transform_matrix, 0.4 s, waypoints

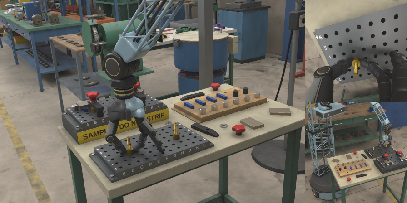R 676 465 46, 0 1 -100, -62 -78 -1, 18, tips 0 -21 175, 30 99 175, 0 19 177, -30 99 175. Camera -29 1169 570, 60 -72 -35, -78 -63 -6
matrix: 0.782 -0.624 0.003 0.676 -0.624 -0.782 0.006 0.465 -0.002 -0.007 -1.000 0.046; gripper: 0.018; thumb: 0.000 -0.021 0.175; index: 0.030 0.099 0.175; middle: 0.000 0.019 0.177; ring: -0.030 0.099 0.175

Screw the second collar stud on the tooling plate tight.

matrix: 0.586 -0.810 0.004 0.675 -0.810 -0.586 0.005 0.466 -0.002 -0.006 -1.000 0.047; gripper: 0.003; thumb: 0.000 0.007 0.161; middle: 0.000 -0.024 0.152
